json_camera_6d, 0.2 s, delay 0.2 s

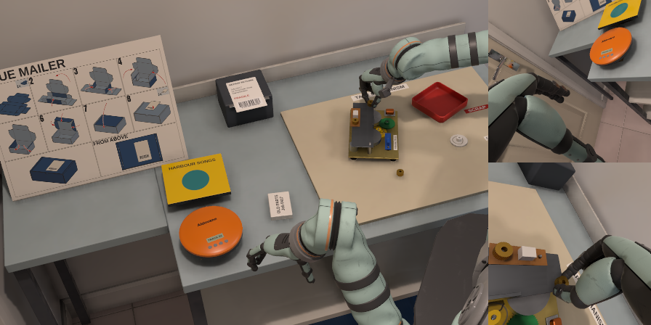R 304 -146 1728, 9 69 72, -62 -52 58, 2, tips 13 30 104, 13 52 105, 6 36 56. L 67 187 1251, 8 70 71, 91 23 -33, 81, tips 13 10 103, 18 -89 104, 3 -89 105. Base. Camera 1222, -8 -70 -71
{"right": {"position": [0.304, -0.146, 1.728], "rotation": [-0.780, 0.497, -0.381, -0.620, -0.524, 0.584], "gripper": 0.002, "thumb": [0.013, 0.030, 0.104], "index": [0.013, 0.052, 0.105], "middle": [0.006, 0.036, 0.056]}, "left": {"position": [0.067, 0.187, 1.251], "rotation": [0.396, -0.678, 0.619, 0.915, 0.231, -0.332], "gripper": 0.081, "thumb": [0.013, 0.010, 0.103], "index": [0.018, -0.089, 0.104], "middle": [0.003, -0.089, 0.105]}, "base": [0.000, 0.000, 0.000]}

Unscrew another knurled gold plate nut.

{"right": {"position": [0.305, -0.148, 1.729], "rotation": [-0.171, 0.720, -0.673, -0.981, -0.061, 0.183], "gripper": 0.000, "thumb": [0.015, 0.044, 0.100], "index": [0.015, 0.036, 0.099], "middle": [0.006, 0.037, 0.053]}, "left": {"position": [0.067, 0.187, 1.251], "rotation": [0.395, -0.679, 0.618, 0.915, 0.231, -0.331], "gripper": 0.081, "thumb": [0.013, 0.010, 0.103], "index": [0.018, -0.089, 0.104], "middle": [0.003, -0.089, 0.105]}, "base": [0.000, 0.000, 0.000]}
